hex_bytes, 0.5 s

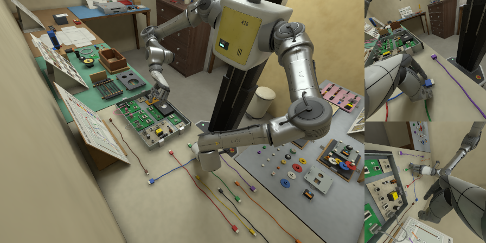R -92 561 622, -38 74 -55, 82 0 -58, 21, tips 14 25 134, 16 76 135, 6 47 80, -11 44 71. L 167 752 456, 29 94 18, 51 0 -86, 20, tips 14 -24 134, 16 -75 135, 7 -46 76, -11 -44 70. Base. Camera 760, 5 74 67, 100 -7 0

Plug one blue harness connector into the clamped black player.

800800800800800800CD68008008008008008008008008008008008007758426E17F6B6B7F7D408157D380D80080080080180481C800800800800800800
